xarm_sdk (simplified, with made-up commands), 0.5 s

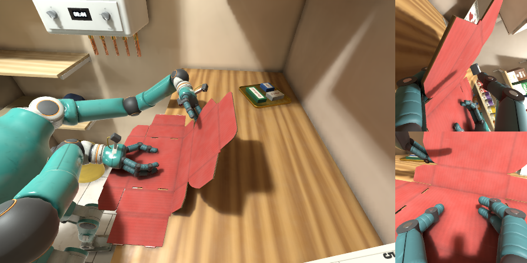R 522 69 18, 95 15 -28, 19 -97 12, 64, tips 0 -41 145, 12 40 146, -12 41 147. L 664 157 110, 31 -93 -18, -44 -31 84, 62, tips 0 41 146, 12 -40 146, -12 -37 147. Base. Camera 667 -327 492, 0 75 -66, 100 1 1
right.set_servo_cartesian([521.8, 69.4, 17.9, 156.5, -72.1, 33.8])
right.set_gripper_position(433)
right.move_thumb(0.0, -41.1, 145.3)
right.move_index(11.5, 40.0, 146.4)
right.move_middle(-11.5, 40.5, 146.7)
left.set_servo_cartesian([664.2, 157.1, 110.4, 102.1, -30.6, 12.0])
left.set_gripper_position(419)
left.move_thumb(0.0, 40.8, 146.0)
left.move_index(11.5, -40.0, 146.4)
left.move_middle(-11.5, -36.7, 146.7)
base.move(0.0, 0.0, 0.0)

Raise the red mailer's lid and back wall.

right.set_servo_cartesian([521.4, 68.6, 5.4, 154.3, -69.8, 36.1])
right.set_gripper_position(424)
right.move_thumb(0.0, -42.0, 146.0)
right.move_index(11.5, 40.2, 146.4)
right.move_middle(-11.5, 35.3, 146.2)
left.set_servo_cartesian([582.2, 156.3, 116.2, 129.4, -67.5, -23.8])
left.set_gripper_position(417)
left.move_thumb(0.0, 41.0, 146.0)
left.move_index(11.5, -39.5, 147.0)
left.move_middle(-11.5, -36.8, 147.3)
base.move(-0.1, -0.1, 0.0)
